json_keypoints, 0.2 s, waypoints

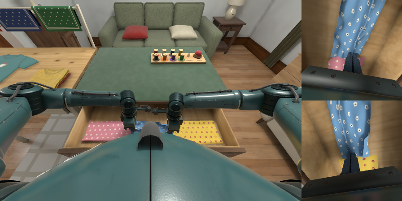R 328 -103 689, -18 0 -98, 98 -1 -18, 2. L 342 95 690, -18 0 -98, -98 1 18, 2. Base. Head 0 52. Camera 104 0 1239, 62 0 -79, 0 -100 0
{"right": {"points": [350.2, -102.8, 806.8, 317.7, -103.0, 690.8, 339.1, -103.2, 686.9]}, "left": {"points": [363.8, 94.5, 807.8, 331.3, 94.6, 691.7, 352.9, 94.5, 687.8]}, "base": [0.0, 0.0, 0.000], "head": [-0.001, 0.908]}

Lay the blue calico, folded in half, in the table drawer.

{"right": {"points": [354.5, -102.7, 799.7, 324.2, -103.0, 683.2, 344.2, -103.2, 679.8]}, "left": {"points": [369.4, 94.5, 801.2, 338.0, 94.6, 684.9, 357.7, 94.4, 681.3]}, "base": [0.3, 0.3, 0.000]}
